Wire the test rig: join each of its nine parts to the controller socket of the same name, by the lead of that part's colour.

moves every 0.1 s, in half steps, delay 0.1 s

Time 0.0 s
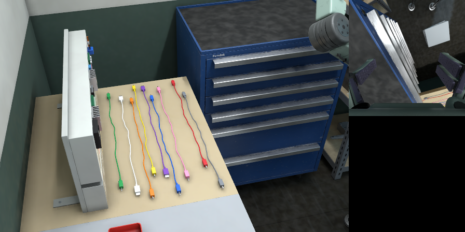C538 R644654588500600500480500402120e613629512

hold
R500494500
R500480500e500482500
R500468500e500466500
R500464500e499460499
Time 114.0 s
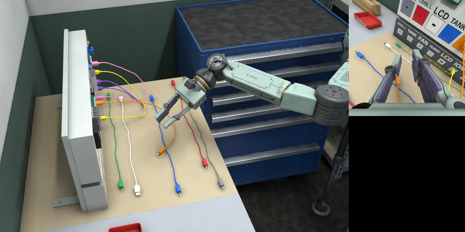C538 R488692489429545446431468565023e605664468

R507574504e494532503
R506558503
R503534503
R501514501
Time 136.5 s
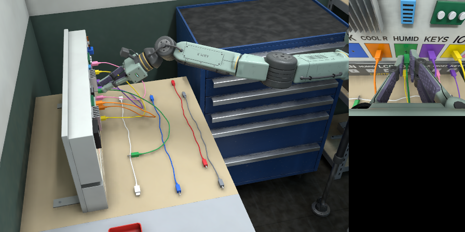C538 R438680525414549488483496599012e577655504

hold
hold
R493502499
R489504497
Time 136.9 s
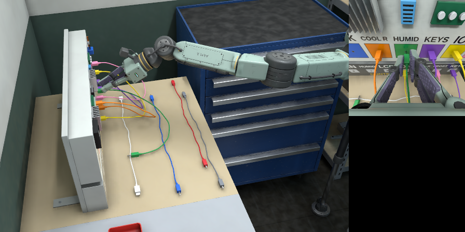C538 R438680525414549487483496599012e576655504

hold
hold
R503504500e507492490
R514502503
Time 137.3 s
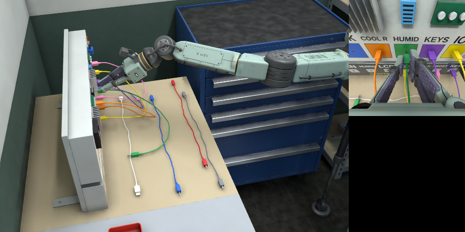C538 R438679525414549487483496598012e576655505

R516502504
hold
hold
hold
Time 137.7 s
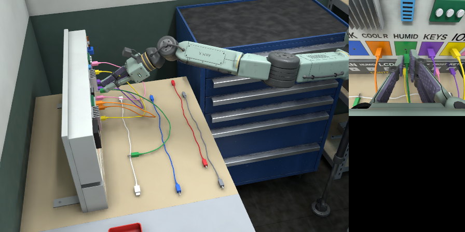C538 R440680525414549488483496599012e578654502

hold
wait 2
R496498499499500499500
R493498499496500499500
R493500499
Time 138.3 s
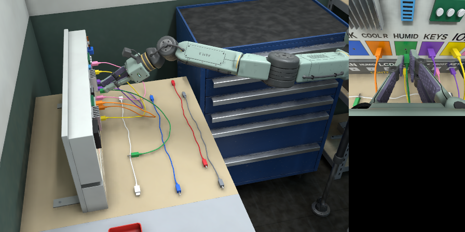C538 R439680525414549487483497599012e577654503

R493504499
R493504499
R492504500
hold
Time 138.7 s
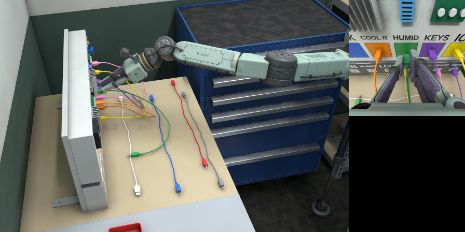C538 R438680525414549487483498599012e577654504

R497500500
hold
hold
R489500500
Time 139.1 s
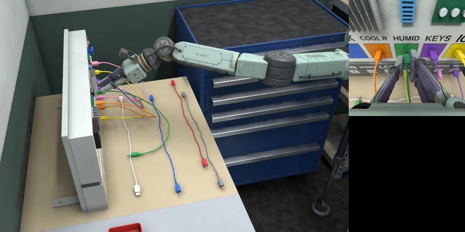C538 R437681525414549486483498599012e576655505

R479500498
R475502497500502503500
R475504497
hold
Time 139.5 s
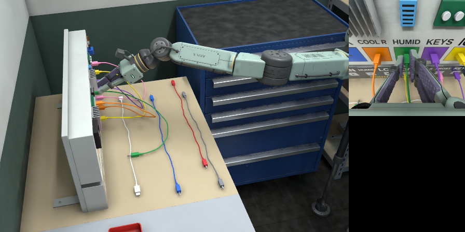C538 R434680524414549487483498599012e574657509

R483506500
hold
hold
hold
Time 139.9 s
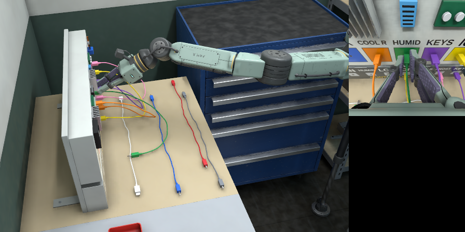C538 R434680524414550486483498599012e574657509

R493502501
R501500504501500501500
R503500503
R503500503
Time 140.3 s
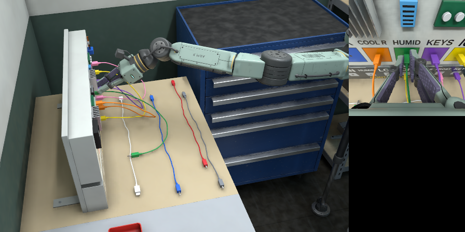C538 R434680524414549486483497598012e574656508

hold
hold
R503500503500502500511
hold
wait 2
